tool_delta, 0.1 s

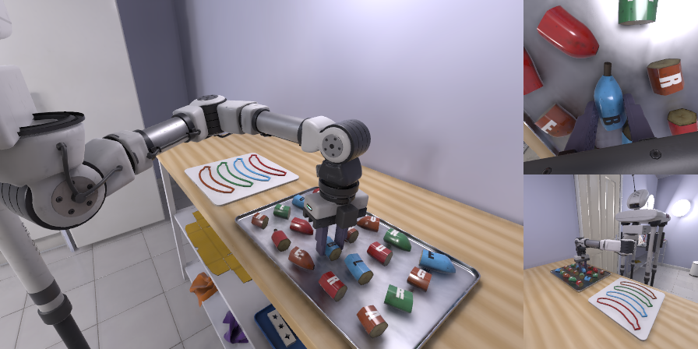R 134 354 396, 0 100 0, 94 0 34, 32. Base. Camera 379, -1 43 90, 100 2 0

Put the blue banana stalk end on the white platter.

R502500481500500500499 B500500500
